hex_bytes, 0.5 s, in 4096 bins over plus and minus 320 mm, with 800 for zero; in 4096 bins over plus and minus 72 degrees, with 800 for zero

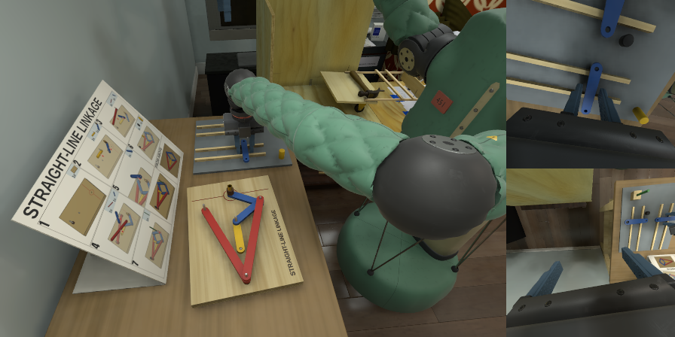R -99 255 985, 0 100 0, 26 0 -97, 110. L -34 545 635, 0 100 0, 99 0 11, 30. Camera 576, -1 71 71, 100 1 0

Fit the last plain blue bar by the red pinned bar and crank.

8008008008008008000007F67FC7C57FB7FF7F2FFF
